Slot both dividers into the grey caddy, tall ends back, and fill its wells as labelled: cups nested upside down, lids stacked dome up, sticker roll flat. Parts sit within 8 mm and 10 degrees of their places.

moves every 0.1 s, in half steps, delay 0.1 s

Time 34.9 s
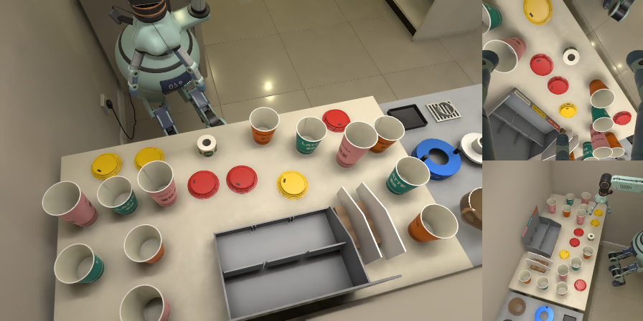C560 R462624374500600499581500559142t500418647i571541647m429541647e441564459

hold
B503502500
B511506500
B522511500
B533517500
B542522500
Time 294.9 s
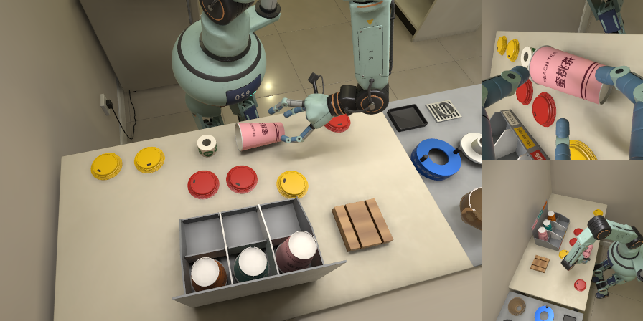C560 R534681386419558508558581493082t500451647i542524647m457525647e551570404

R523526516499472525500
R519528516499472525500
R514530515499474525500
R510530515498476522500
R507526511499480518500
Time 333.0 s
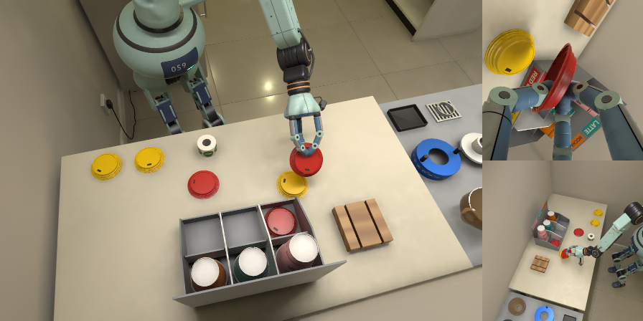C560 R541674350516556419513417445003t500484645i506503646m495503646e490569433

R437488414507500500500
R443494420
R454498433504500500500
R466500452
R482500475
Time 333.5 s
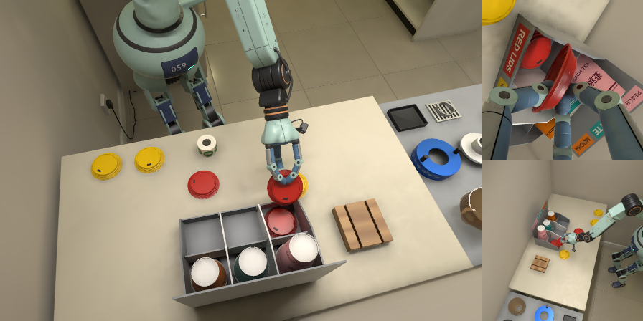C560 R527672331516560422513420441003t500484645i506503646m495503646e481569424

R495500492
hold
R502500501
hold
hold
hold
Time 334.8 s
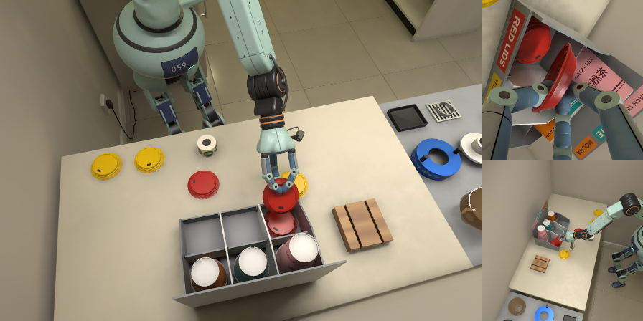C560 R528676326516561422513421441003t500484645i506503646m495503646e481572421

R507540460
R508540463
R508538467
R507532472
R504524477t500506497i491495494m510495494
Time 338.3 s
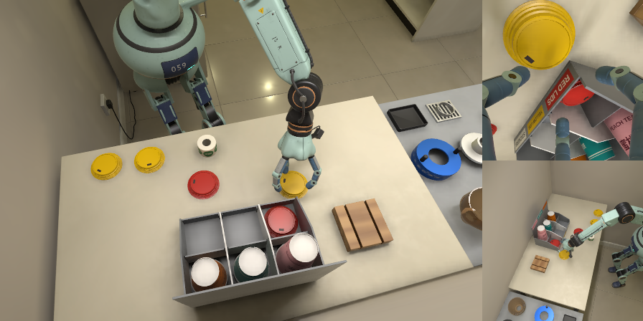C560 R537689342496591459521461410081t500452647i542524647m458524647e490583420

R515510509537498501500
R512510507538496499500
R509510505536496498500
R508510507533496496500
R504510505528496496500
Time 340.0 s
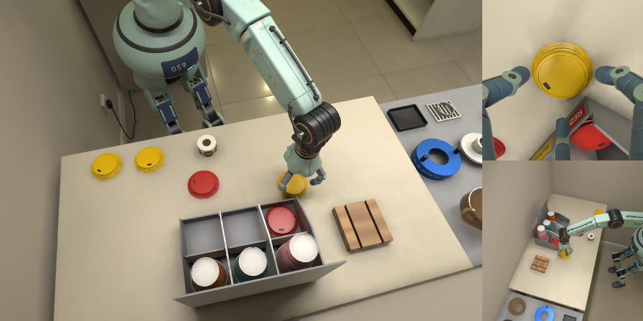C560 R541694346500600500525500403081t500452647i542524647m458524647e490603410

R498546508
R496536519
R488522544
R481506570
R475498588
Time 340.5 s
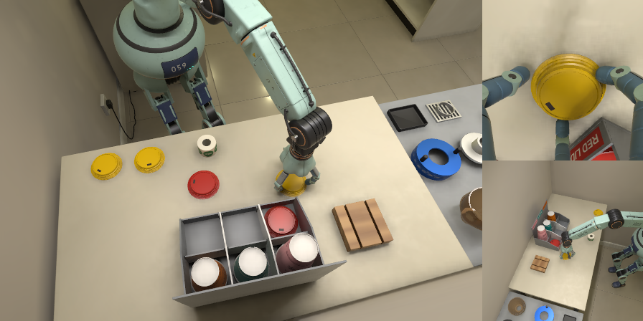C560 R539702355500600500525500403081t500452647i542524647m457524647e491596413

R474498594
R474500594
R474500594
R474500594
R473500596
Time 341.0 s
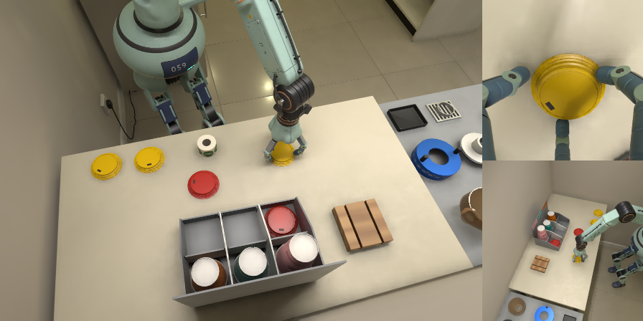C560 R532702380500600499525499403081t500452647i542524647m457524647e489577424

R474500594
R476500591
R479500578
R482500561
R488500544
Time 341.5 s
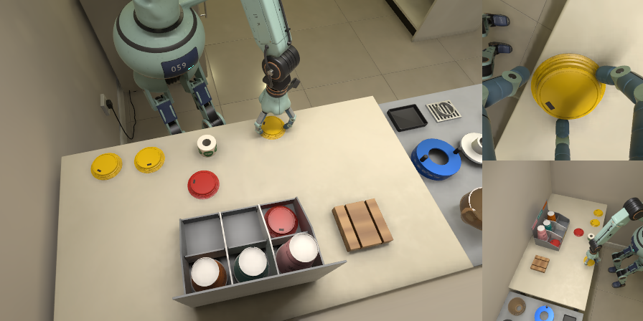C560 R526702403500600499525499403081t500452647i542524647m457524647e488567433

R491498530
R495490516
R500482504t500506500i495497500m505497500
R500472500499498497500t500512500i490494500m510494500
R497470501498498492500t500512500i490494500m511494500
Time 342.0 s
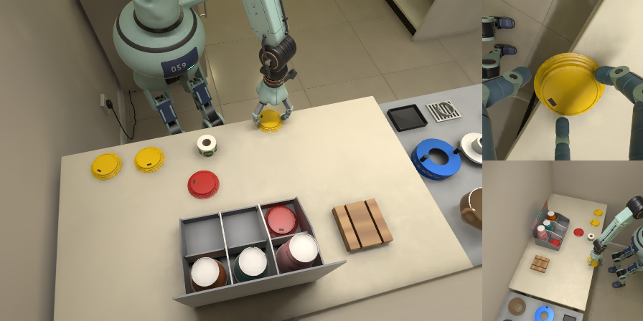C560 R525698407501600499525499403071t500457647i538522647m462522647e486563436

R494480506494498483500t500512500i489494500m511494500
R494490510488498474500t500506500i490494500m510494500
R492496514480496472500t500506500i495497500m505497500
R491500518476494474500t500502500
R492502521473496475500t500507498i493496497m507496497
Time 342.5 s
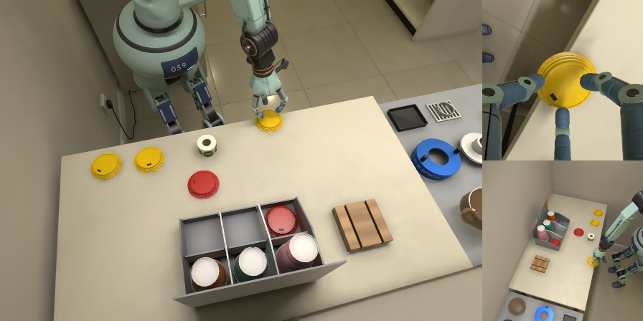C560 R524695409522597486526480406045t500470647i527515647m473515647e480556440

R493504519470498475500t500501499i499499499m502499499
R492506521467500481500t500505499i493496498m507496498
R497506524467502485500t500508497i490494496m510494496
R501506526465504488500t500510497i488493495m512493495
R502508524463508492500t500496501i505503502m495503502
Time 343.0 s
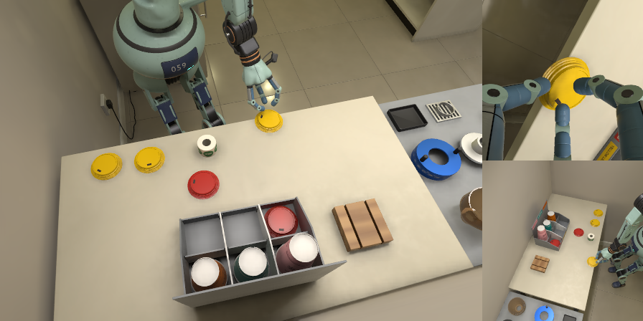C560 R523696415537583459520449416020t500480643i515509642m485508642e487558445

R503510523463510496500t500492503
R501510522462510501500
R498512520462510501500
R497514517462510501500
R497514512462512501500
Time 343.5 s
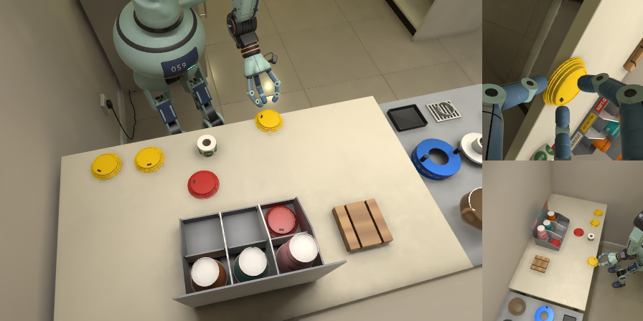C560 R523699420532564430513424437039t500472646i524514646m476514646e506572456

R497516510463512499500
R497518505463510499500
R497518501465510500500
R498514499472508500500
R500510500479504499500
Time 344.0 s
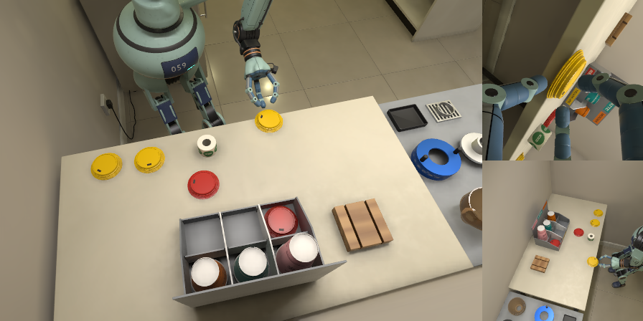C560 R522702420524539411509408462039t500472646i524514646m476514646e520593466

R500506500488502500500
R500502500
hold
hold
R500496500509498501500t500494500i506503500m494504500
R500488500518496501500t500482500i516509500m484510500
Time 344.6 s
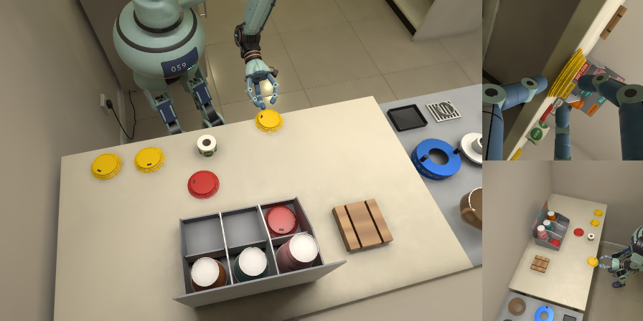C560 R522703420524536410509407465042t500471646i525514646m475514646e521594467

R502482497526494499500t500481500i517510500m483510500
R503480495531492500500
R502480492535492500500
R503480488535490500500
R503480483536490498500
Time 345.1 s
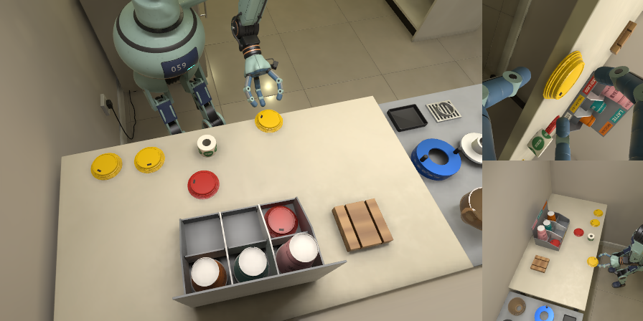C560 R523699419529557423511418444080t500452646i542524646m459524646e508574457

R502482480536490498500
R501486479535490500500
R500488477537490501500
R499488474537490501500
R498490473536490503500
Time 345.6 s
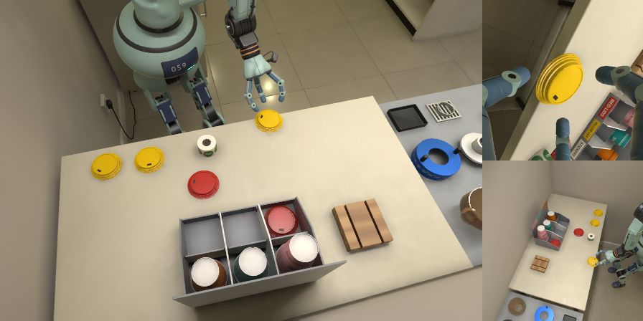C560 R523695414536578449517441421081t500452646i542524646m458524646e488559446

R499492474535492507500
R500492472534496513500
R504492474532500517500
R508494479530502520500
R510498480529504522500
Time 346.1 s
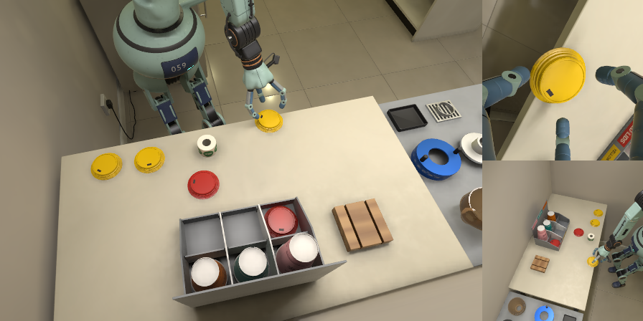C560 R523693408529593477525469408081t500452646i542524646m458524646e478554441

R511498481527504525500
R509498482523504528500
R509500485520504528500
R507500488514502523500
R507500492509502517500
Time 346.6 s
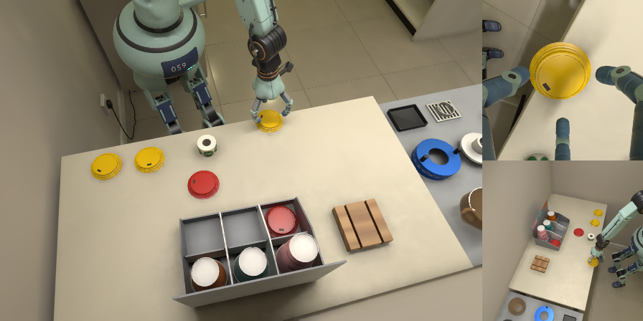C560 R525693404506600498525496403081t500452646i542524646m458524646e483560437

R502500497503502511500
hold
hold
hold
hold
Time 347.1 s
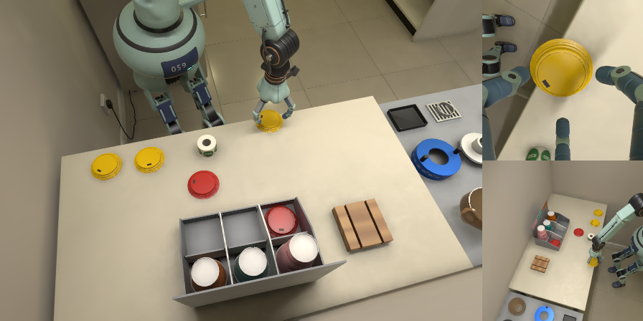C560 R525693403500600500525500403081t500452646i542524646m458524646e484561436

R501518503
R502536504
R503542507
R502538508
R497524512
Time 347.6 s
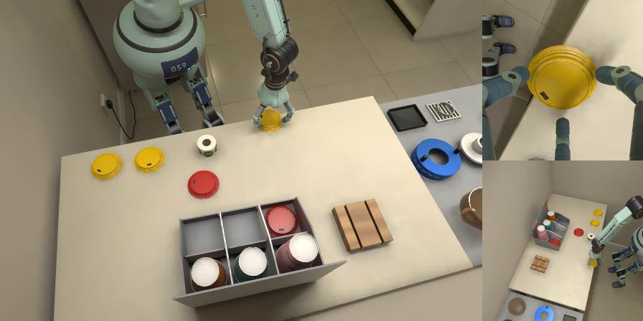C560 R525702405499600500524500403081t500452646i542524646m458524646e488566434

R495508516
R497492512
R499482506t500506500i495497500m505497500
R499474502500500496500t500512500i490494500m510494500
R499470502496498491500t500512500i490494500m510494500
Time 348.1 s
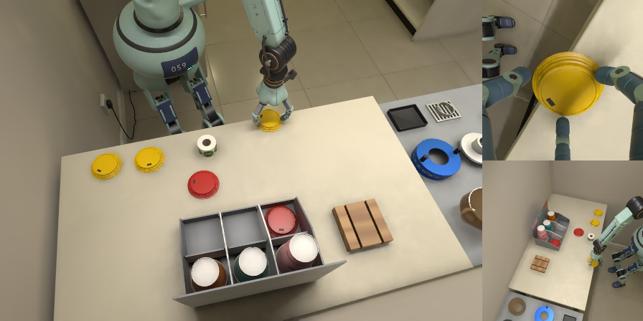C560 R525699407501600500525500403071t500457647i538522646m462522646e486563436

R494478506491496483500t500512500i490494500m510494500
R493490512487496476500t500510500i490494500m510494500
R492496514481496473500t500505499i494496499m507496499
R491500515477496472500t500504500i497499500m503498500
R490502520474496473500t500506498i494497498m506496498
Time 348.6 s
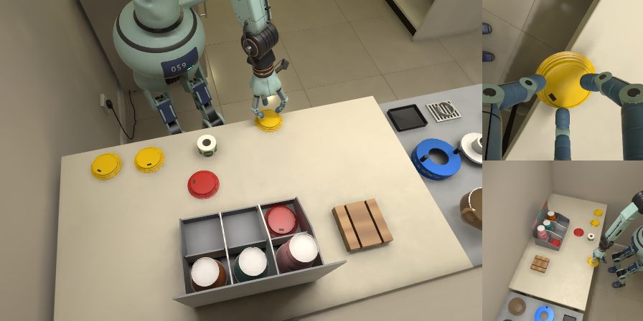C560 R524696410524596484526477406042t500472646i526515646m475515646e481556440

R490504520472496476500t500513496i485492494m515492494
R494506522467500481500t500502499i497498499m503498499
R497508524465502484500t500495502i504502502m496503502
R499508525465506488500i507504504
R502508524464508495500
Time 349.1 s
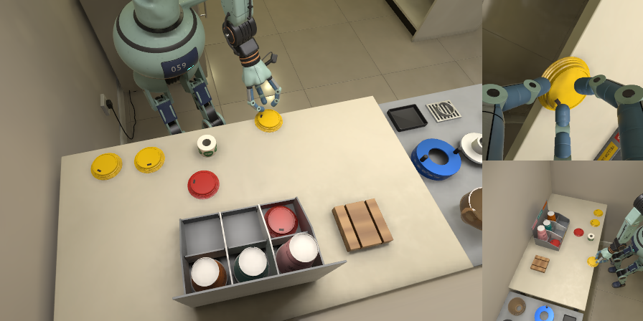C560 R523697415537583459520449416036t500473646i523513646m478513646e487559444

R503508523462510498500m498501501
R501510522462510498500
R499512518463510499500
R497514517462510501500
R497514512462510501500
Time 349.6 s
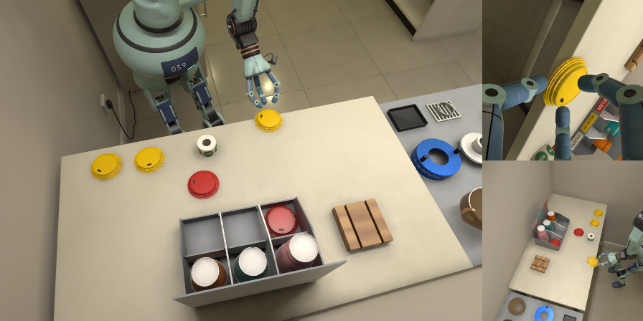C560 R523699419532564430513424437040t500472646i524514647m476514647e506573455

R498516511462510501500
R499518506463510499500
R499518502466510498500
R498514499472508500500
R498510499479506499500
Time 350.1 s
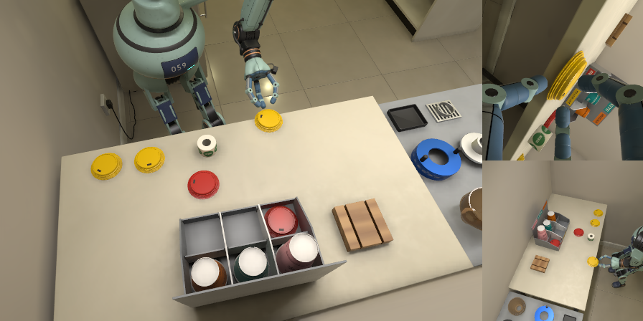C560 R522703420525539411509408462040t500472646i524514647m476514647e520593466

R500504500488504500500
hold
R500502500
hold
hold
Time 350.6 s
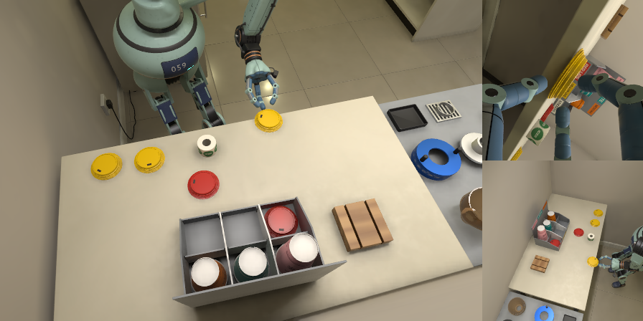C560 R522703420523534409508406467040t500472646i524514647m476514647e522597467

hold
R503500479
R507502460
R508502458
R507500469t500505500i496497500m504497500
R505496484
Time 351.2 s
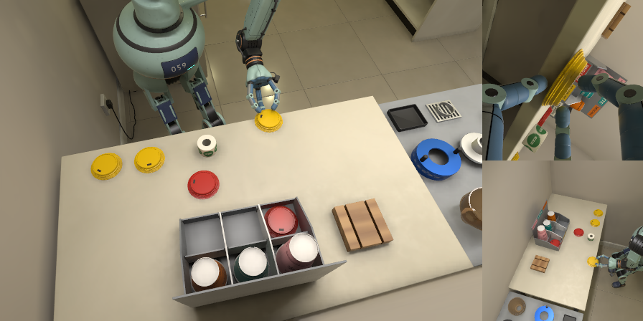C560 R523704413523534409508406467039t500472646i524514647m476514647e520596460

Rt500505500i496497500m504497500
R500496500t500505500i495498500m505498500
R500496500t500504500i495498500m505498500
R500496500t500505500i495498500m505498500
R500496500t500505500i495497500m505497500
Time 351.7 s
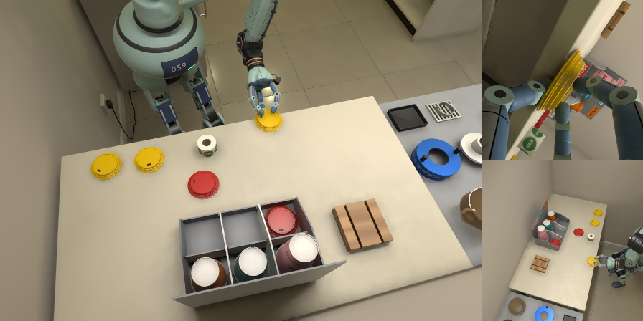C560 R523703411523534409508406467024t500480646i517510647m483510647e520595459

R500496500t500499500i495497500m505497500
R500496500t500499500i495496500m505496500
R500496500i494496499m506496499
R500496500i494496499m506496499
Ri494496499m506496499
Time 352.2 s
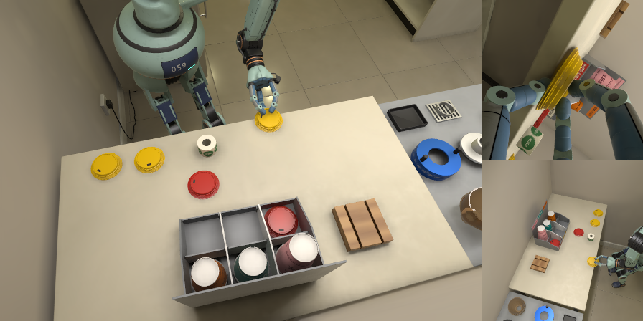C560 R523701412523534409508406467015t500479647i511507647m489507647e519594459

Ri495496499m505496499
Ri494496499m506496499
Rt500505498i496496497m504496497
R501496498t500510496i491494494m509494494
R502480492t500514494i487491490m513491490
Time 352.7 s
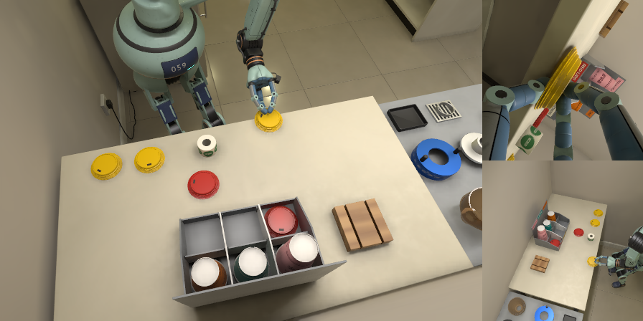C560 R523701411523534409508406467010t500479647i507505647m493506647e519594459

R504462481502500501500i487491491m513491491
R501452463506504501500
R497452447508508502500
R491458425511510504500
R487464408515512506500
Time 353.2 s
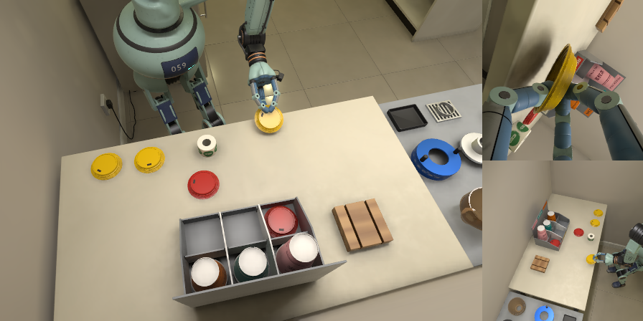C560 R523691402519538410509408463003t500485645i506503646m494504646e508578451

R485468400515514506500
R482470401515512506500
R481470400516510505500
R480472402516510505500
R478474401514510504500
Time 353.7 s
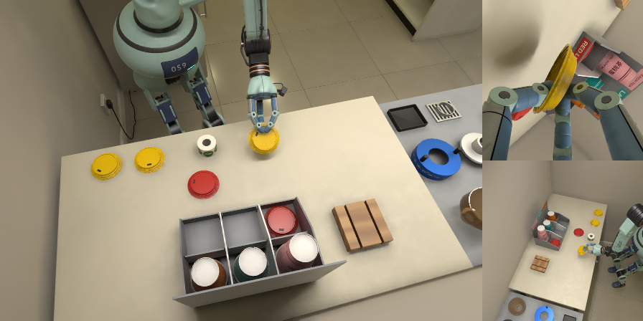C560 R518683375507551415509414449003t500485645i506503646m494504646e491566438

R476474400515508502500
R473474400513508501500
R471476404512506500500
R471478401512504500500
R470480403511504497500
